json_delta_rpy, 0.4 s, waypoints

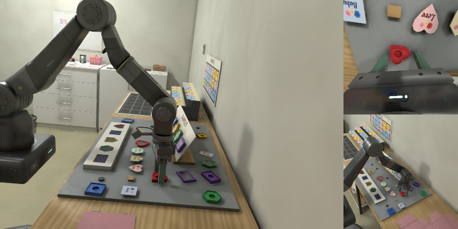R 613 -109 31, 1 1 -100, -21 98 1, 69. Base. Camera 602 -910 487, 4 96 -29, 99 -1 10

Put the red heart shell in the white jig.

{"arm": {"position": {"x": 0.0, "y": 0.0, "z": 0.1}, "rotation": {"roll": 0.0, "pitch": -0.1, "yaw": 0.0}, "grip": 0.45}, "base": {"forward": -0.2, "left": 0.1, "turn_left": 0.0}}
